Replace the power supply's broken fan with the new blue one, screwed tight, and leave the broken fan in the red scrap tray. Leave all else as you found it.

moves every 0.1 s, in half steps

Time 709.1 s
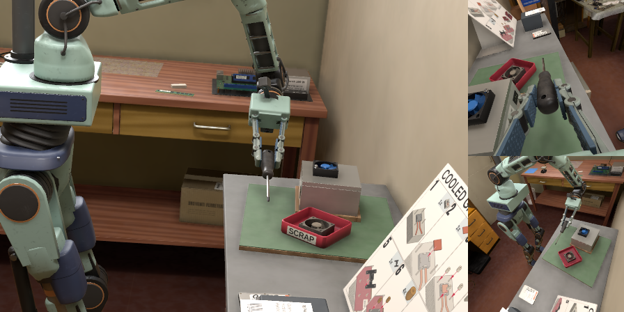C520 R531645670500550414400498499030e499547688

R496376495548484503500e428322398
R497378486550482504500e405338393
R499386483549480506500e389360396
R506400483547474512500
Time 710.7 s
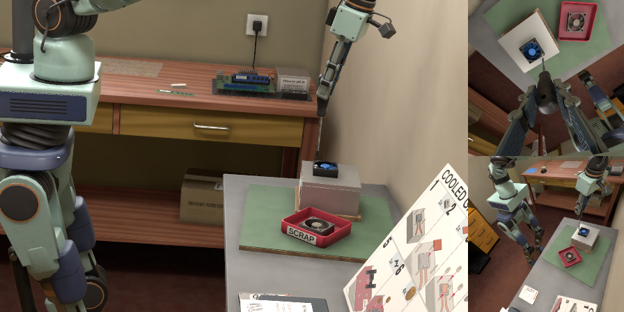C520 R559602661477597510465501406030e488534636

R506510499501492503500
hold
R500502500
hold
hold
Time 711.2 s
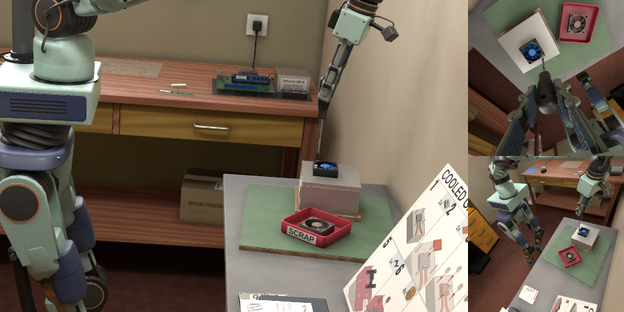C520 R559603661476597509467501406030e489536638

R500504500
R500506500
R500508500
R498510499
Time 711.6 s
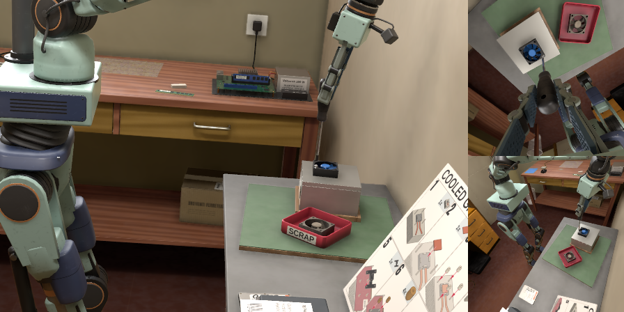C520 R559604661476597509467501406030e490536637

R498514499
R501514498
R500510500
R500508500
